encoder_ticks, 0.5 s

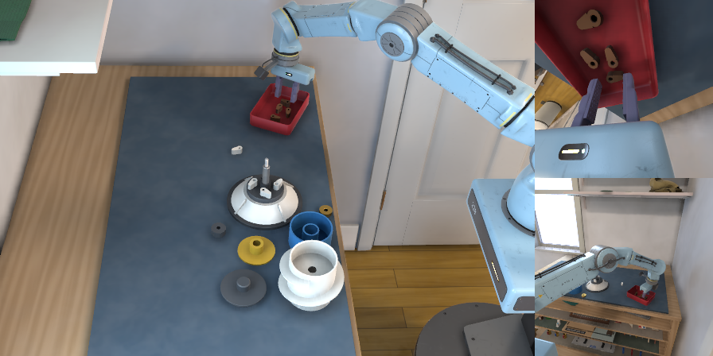R joints 38 68 -8 49 -4 79 48, 604 -428 51, 8 15 -99, 87 -49 0, 33. Torso joints 529. Base. Camera 732 1052 1158, -5 -72 -69, -100 4 4
2480,2820,1958,2600,2003,2947,2598,33,529,0,0,2048

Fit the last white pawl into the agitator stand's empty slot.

2393,2799,1982,2593,1930,2996,2471,33,529,0,0,2048
